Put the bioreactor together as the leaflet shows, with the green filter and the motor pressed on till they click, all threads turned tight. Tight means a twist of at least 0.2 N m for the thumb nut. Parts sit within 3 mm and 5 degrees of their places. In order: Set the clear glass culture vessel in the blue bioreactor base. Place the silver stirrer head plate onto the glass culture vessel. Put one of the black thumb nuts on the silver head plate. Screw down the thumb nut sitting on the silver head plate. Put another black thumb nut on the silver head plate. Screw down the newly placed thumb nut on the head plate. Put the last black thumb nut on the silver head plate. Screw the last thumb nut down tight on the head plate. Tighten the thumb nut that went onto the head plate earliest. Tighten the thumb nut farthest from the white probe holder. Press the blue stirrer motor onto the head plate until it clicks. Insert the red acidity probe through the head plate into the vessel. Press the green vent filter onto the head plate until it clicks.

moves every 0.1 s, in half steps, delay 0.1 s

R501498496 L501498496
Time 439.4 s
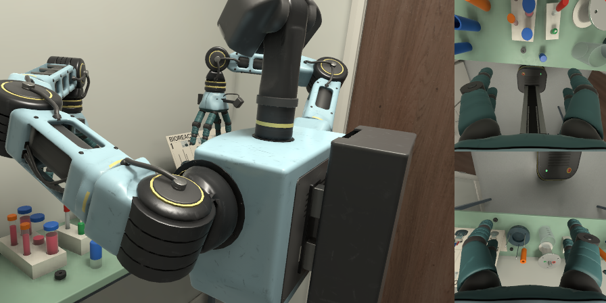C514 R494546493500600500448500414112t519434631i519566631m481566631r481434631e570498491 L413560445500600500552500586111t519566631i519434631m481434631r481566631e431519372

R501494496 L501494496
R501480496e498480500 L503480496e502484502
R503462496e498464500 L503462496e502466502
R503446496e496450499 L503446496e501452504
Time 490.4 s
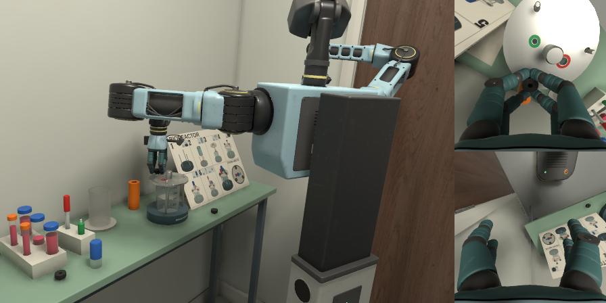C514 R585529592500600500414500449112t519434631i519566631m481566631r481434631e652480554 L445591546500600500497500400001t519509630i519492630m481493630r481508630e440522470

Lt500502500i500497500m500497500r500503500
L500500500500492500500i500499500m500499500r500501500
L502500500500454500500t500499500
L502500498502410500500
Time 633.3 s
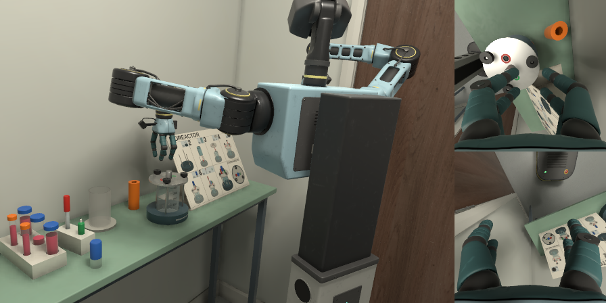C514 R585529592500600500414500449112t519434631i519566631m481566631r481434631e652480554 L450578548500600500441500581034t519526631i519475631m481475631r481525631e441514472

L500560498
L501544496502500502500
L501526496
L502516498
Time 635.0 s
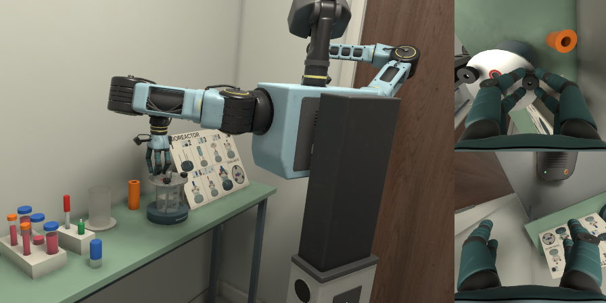C514 R585529592500600500414500449112t519434631i519566631m481566631r481434631e652480554 L446590546500600500439500579010t519513631i519486631m481486631r481514631e440519471

Lt500494500i500506500m500506500r500494500
Lt500494500i500506500m500506500r500494500
Lt500500499i500501500m500506500r500494500
Lt500492496i500512494m500511495r500490495
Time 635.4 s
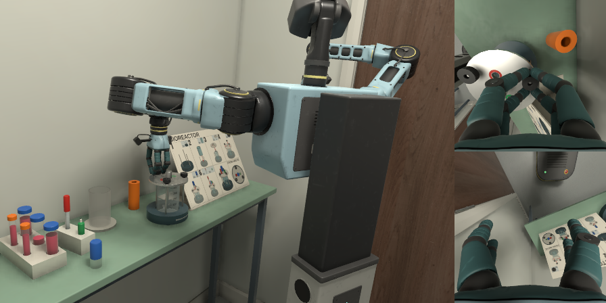C514 R585529592500600500414500449112t519434631i519566631m481566631r481434631e652480554 L445590546500600500439500579000t519507632i519492632m481493632r481508631e440519471

Lt500481490i500527484m500526484r500475485
Lt500473484i500538472m500536471r500464472
Lt500474482i500537468m500536468r500464469
L502498498500506500500t499476484i500536471m500535471r500466472
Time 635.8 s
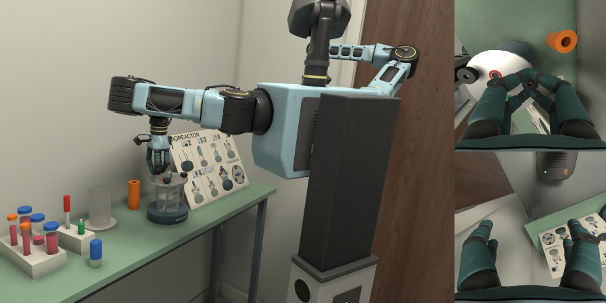C514 R585529592500600500414500449112t519434631i519566631m481566631r481434631e652480554 L445591546500600500439500579000t519502629i519496630m481497630r481504630e440519471

L502498498500542500500
L502498498500582500500
L502498498500608500500i500537470e501496504
L502498498500618500500t499474481i500540464m500538465r500462466
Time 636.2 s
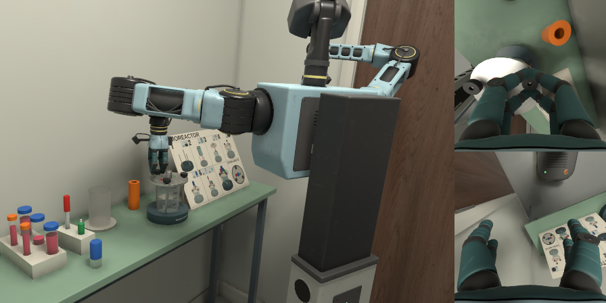C514 R585529592500600500414500449112t519434631i519566631m481566631r481434631e652480554 L445590546500600500467500594000t519501629i519495631m481497630r481504630e440519471

L502498498500620500500t499473479i500543457m500541459r500459460
L502498498500620500500t500471476i500546451m500543453r500456454
L502498498500620500500r500457454
L500498498500620500500i500547450
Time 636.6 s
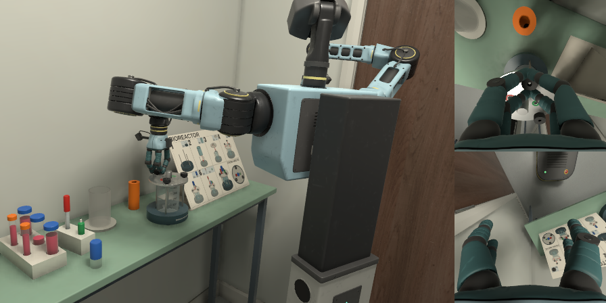C514 R585529592500600500414500449112t519434631i519566631m481566631r481434631e652481554 L446591546500600500540500592000t519499627i519494632m481497630r481504630e440519471

L500498498500620500500t499472477e500498500
L500498498500620500500
L500498498500620500500i500547449
L500498498500620500500
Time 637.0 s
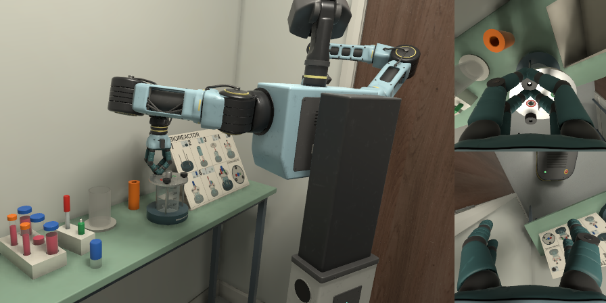C514 R585529592500600500414500449112t519434631i519566631m481566631r481434631e652480554 L446590546500600500592500539000t519499627i519493632m481497630r481504630e440519471

L500498498500622500500
L500498500500622500500e501498504
L500498500500620500500
L500498500500620500500
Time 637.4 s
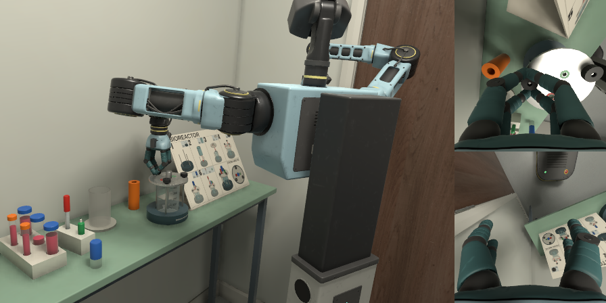C514 R585529592500600500414500449112t519434631i519566631m481566631r481434631e652480554 L446591546499600500593500464000t519499627i519493632m481497630r481505630e440519471

L500498500500620498500r500455453
L502498500500620498500t499473478i500548449m500543454r500456454
L502500498500620500500t499481487i500541465m500535469r500463469e500498500
L502500498500614500500t499499498i500518488m500511492r500486491
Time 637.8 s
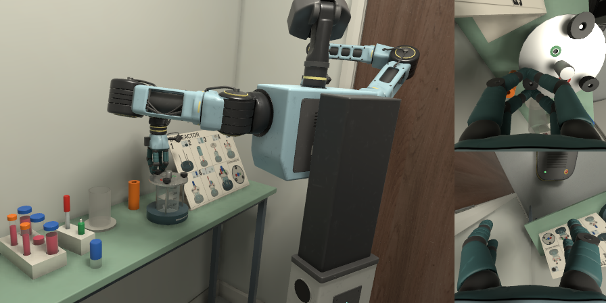C514 R584529592500600500414500449112t519434631i519566631m481566631r481434631e651481554 L445590546500600500544500410000t519499627i519492632m481498629r481505630e440520471

L502500498500580500500t499513504i500497498m500491501r500506500
Lt499514505i500495499m500489502r500507501
Lt500511504
Lt500506501m500493501
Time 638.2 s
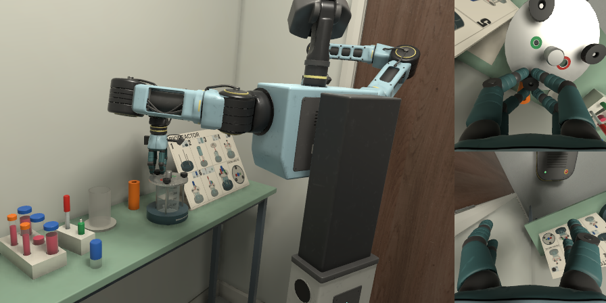C514 R585529592500600500414500449112t519434631i519566631m481566631r481434631e652480554 L446591546500600500501500400005t518511631i519489631m481491630r481511631e440520471

Lt500502500m500497500r500502500
L502498498500494500500t500505500i500495500m500494500r500506500
L502498498500462500500t500511500i500489500m500489500r500512500
L500498498500426500500
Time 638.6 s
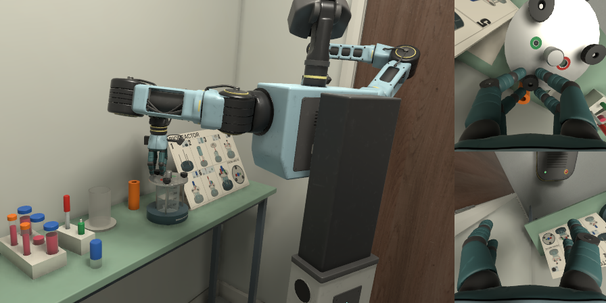C514 R585529592500600500414500449112t519434631i519566631m481566631r481434631e652480554 L446591546500600500504500400015t519516631i519485631m481484631r481516631e440520471

L500498498500400500500t500506500
L500498498500392500500e501492504
L502500498500392500500
L502500498500390502500
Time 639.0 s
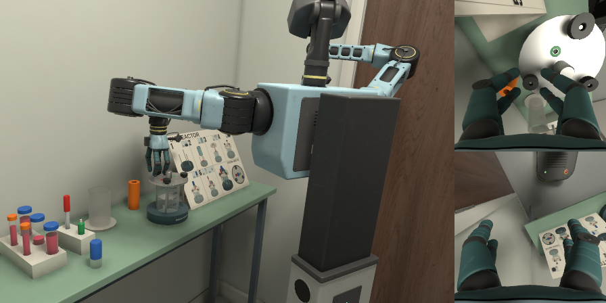C514 R584529592500600500414500449112t519434631i519566631m481566631r481434631e652480554 L445590546501600500560500420031t519524631i519476631m481476631r481525631e440520471

L502498498500390502500
L501498496500396500500
L500500488502430500500
L497500479502466500500
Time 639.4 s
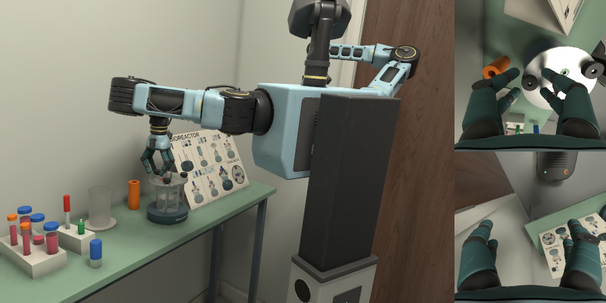C514 R585529592500600500414500449112t519434631i519566631m481566631r481434631e652481554 L446590546500600500597500474032t519524631i519476631m481476631r481525631e440519471

L497500477
L499500480500498500500r500501500
L498500486
L499500490
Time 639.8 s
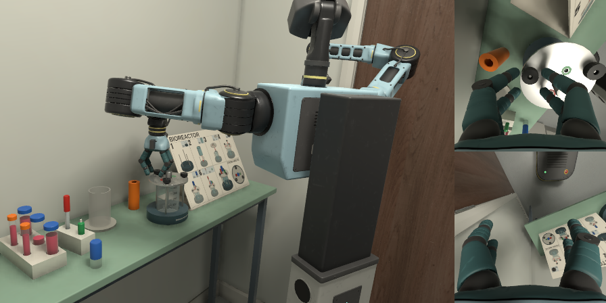C514 R585529592500600500414500449112t519434631i519566631m481566631r481434631e652481554 L445591542500600500598500482032t519524631i519476631m481476631r481524631e439519467

hold
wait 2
L501498496
Lt500495500i500506500m500505500r500495500
hold
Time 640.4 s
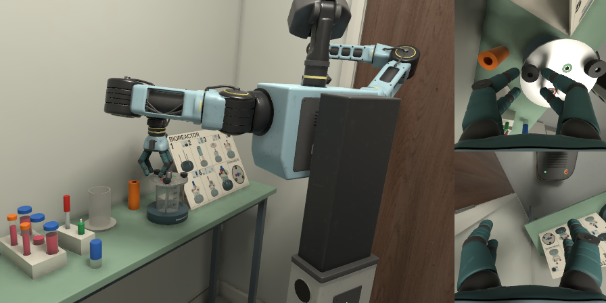C514 R585529592500600500414500449112t519434631i519566631m481566631r481434631e652481554 L445591541500600500598500482032t519524631i519476631m481476631r481525631e439519466

Lt500495500i500506500m500505500r500495500
Lt500495500i500501500m500505500r500495500
Lt500499500m500505500r500495500
Lm500505500r500495500
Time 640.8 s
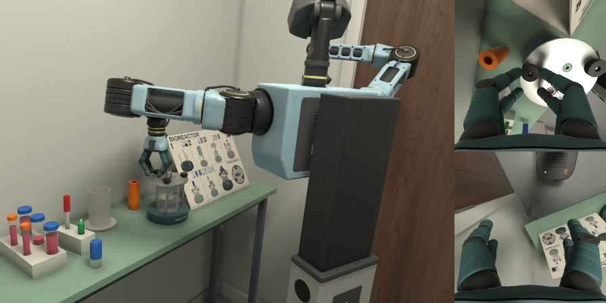C514 R585529592500600500414500449112t519434631i519566631m481566631r481434631e652481554 L445591541500600500598500482023t519519632i519480632m481481631r481519631e439519466

Lm500505500r500495500
Lm500505500r500495500
Lm500505500r500495500
Lm500505500r500495500
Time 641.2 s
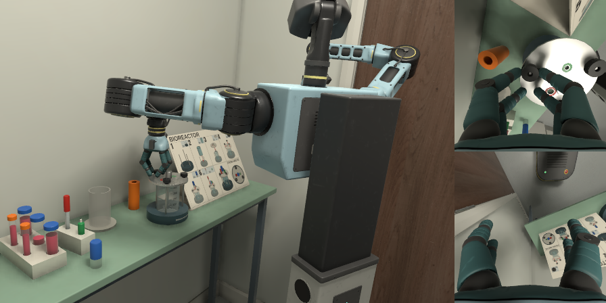C514 R585529592500600500414500449112t519434631i519566631m481566631r481434631e652481554 L445591541500600500598500482024t519520632i519480632m481487631r481513631e439519466

Lm500505500r500495500
Lm500505500r500495500
Lt500498499i500502499m500503500r500497500
Lt500484494i500524490m500520489r500480489
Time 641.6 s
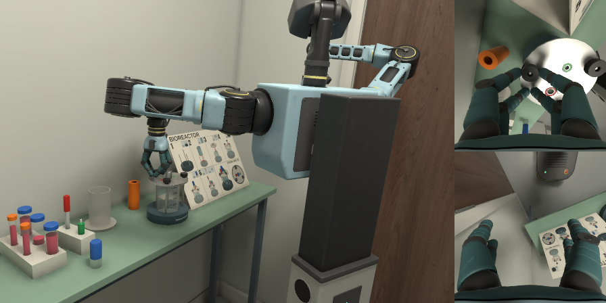C514 R585529592500600500414500449112t519434631i519566631m481566631r481434631e652481554 L445591541500600500598500482024t519520631i519480632m481493631r481507631e439519466

Lt500471484i500542473m500536470r500463470
Lt500463476i500550457m500544454r500456453
L500498498500502500500
L498498498500512500500
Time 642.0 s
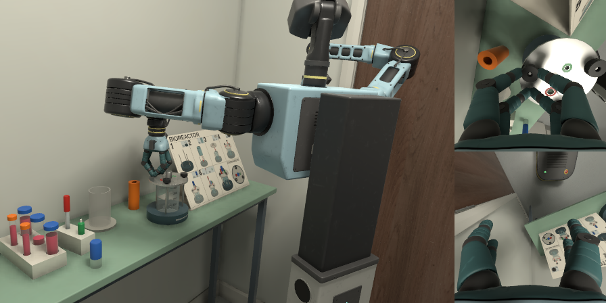C514 R585529592500600500414500449112t519434631i519566631m481566631r481434631e652481554 L445591541500600500598500482018t518516630i519482631m481496630r481505630e439519466

L496498499500522500500r500457455
L496498499500530500500
L496498499500532500500
L496498499500532500500
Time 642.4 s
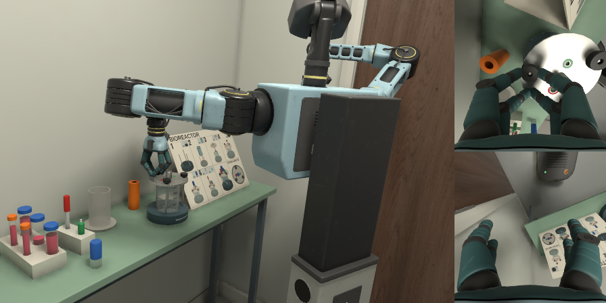C514 R585529592500600500414500449112t519434631i519566631m481566631r481434631e652481554 L444591541500600500595500468017t519516630i519482631m481496630r481505630e439520467

L496498499500530500500
L498498500500522500500
hold
hold
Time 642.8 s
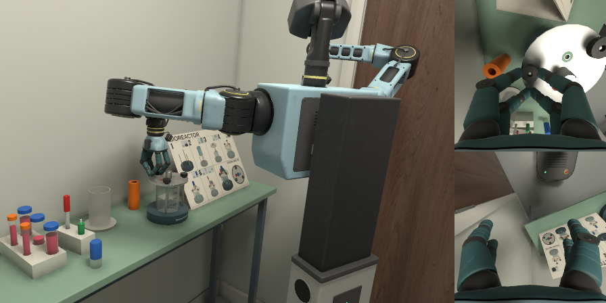C514 R585529592500600500414500449112t519434631i519566631m481566631r481434631e652481554 L443591542500600500588500453017t519516630i519482631m481496630r481505630e439520467

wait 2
L500498500500506498500
L498498500500512498500
L498498500502516500500
L498498500502518500500
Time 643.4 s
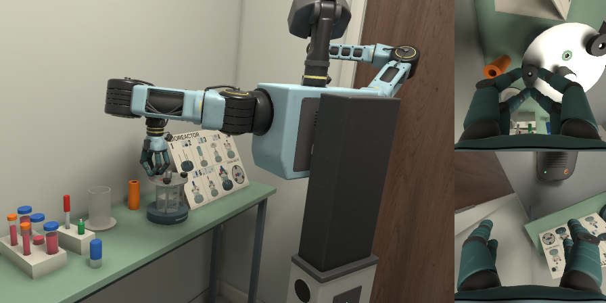C514 R585529592500600500414500449112t519434631i519566631m481566631r481434631e652481554 L443591542500600500587500450017t519516630i519482631m481496630r481505630e439520467

L498498500500518500500
L498498500500518500500
L498498500500516500500
L498498500500516500500
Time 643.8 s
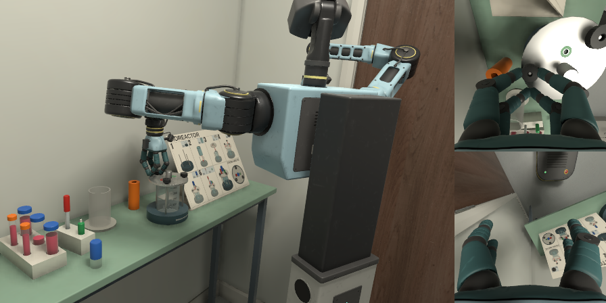C514 R585529592500600500414500449112t519434631i519566631m481566631r481434631e652480554 L443591542500600500581500441017t519516630i519482631m481496630r481505630e439520467

L498498500500518500500
L498498502500518500500e501494506
L498498502500518500500
L500498502500518500500
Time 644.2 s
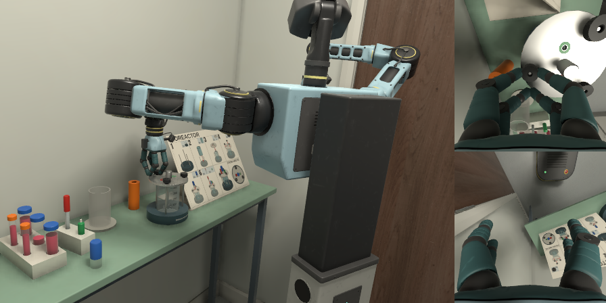C514 R585529592500600500414500449112t519434631i519566631m481566631r481434631e652480554 L442591542500600500574500433017t519516630i519483631m481496630r481505630e439520467

L500498500500518500500
L500498500500516498500
L500498500500516498500
L500498502500518500500t499466478i501549457
